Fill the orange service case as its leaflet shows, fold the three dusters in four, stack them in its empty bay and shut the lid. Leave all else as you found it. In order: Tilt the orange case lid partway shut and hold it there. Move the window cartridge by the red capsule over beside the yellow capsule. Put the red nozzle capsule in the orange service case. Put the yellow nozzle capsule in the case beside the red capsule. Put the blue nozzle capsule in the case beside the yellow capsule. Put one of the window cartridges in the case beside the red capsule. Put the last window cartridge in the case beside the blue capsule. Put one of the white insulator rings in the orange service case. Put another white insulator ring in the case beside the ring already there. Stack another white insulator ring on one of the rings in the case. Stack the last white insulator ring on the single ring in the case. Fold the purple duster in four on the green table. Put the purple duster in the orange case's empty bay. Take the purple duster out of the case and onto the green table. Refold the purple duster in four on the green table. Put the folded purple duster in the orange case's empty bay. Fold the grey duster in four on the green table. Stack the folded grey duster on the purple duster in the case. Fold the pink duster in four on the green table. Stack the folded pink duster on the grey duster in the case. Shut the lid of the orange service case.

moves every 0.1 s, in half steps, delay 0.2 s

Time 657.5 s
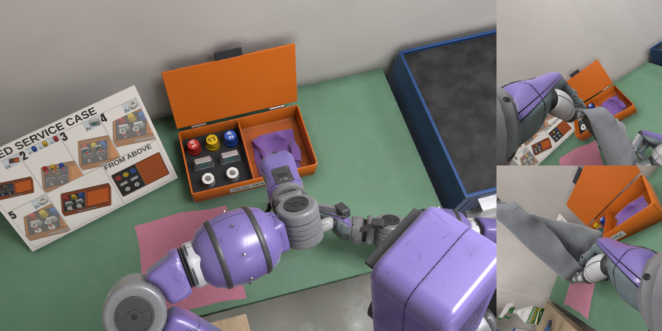C566 R524787335411502454455518588000t515540626i525552626m507553627r490540566e651779327 L517739350494597523523524406000t514460624i522451625m505454624r488453622e458699279

Rt501518495i497494498m499495496r500500497
Rt502524492i496492497m499492495
Rt502523492i497490496m499491495r500500497
Ri497489496m499490495r500500497
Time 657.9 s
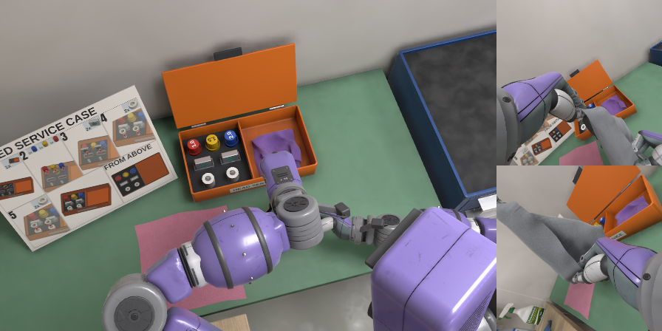C566 R524787335411502454455518588000t514542626i524552626m507553626r490540564e651779327 L517739350494597523523524406000t514460624i522451625m505454624r488453622e458699279

hold
Rr500500497
Rr500501497
hold
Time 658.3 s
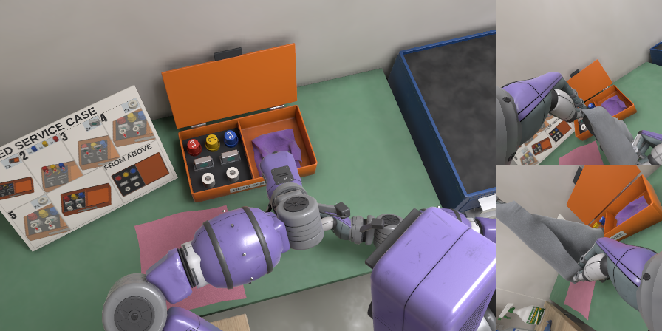C566 R524787335411502454455518588000t514543626i525551626m507553626r490540561e651779327 L517739350494597523523524406000t514460624i522451625m505454624r488453622e458699279

Rr500501497
hold
Rr500501498
hold
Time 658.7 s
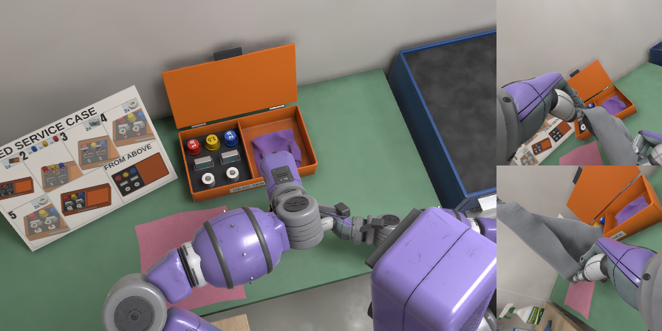C566 R524787335411502454455518588000t514543626i525551626m507553626r490542557e651779327 L517739350494597523523524406000t514460624i522451625m505454624r488453622e458699279

Rr500501499
hold
hold
hold
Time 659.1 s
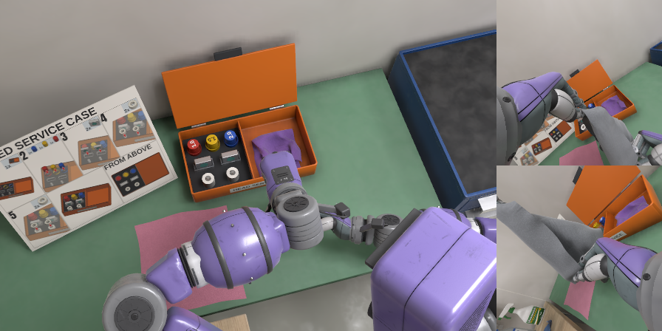C566 R524787335411502454455518588000t514543626i525551626m507553626r490543556e651779327 L517739350494597523523524406000t514460624i522451625m505454624r488453622e458699279

hold
hold
hold
hold
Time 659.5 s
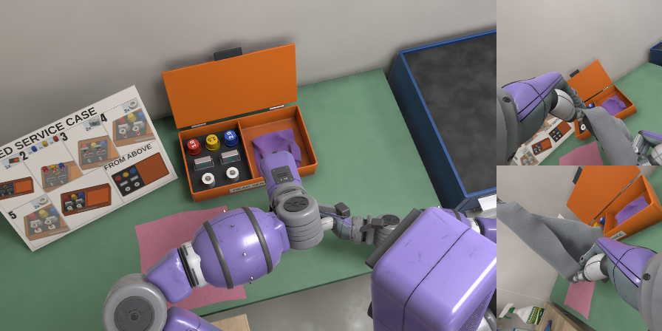C566 R524787335411502454455518588000t514543626i525551626m507553626r490543556e651779327 L517739350494597523523524406000t514460624i522451625m505454624r488453622e458699279

hold
hold
hold
hold
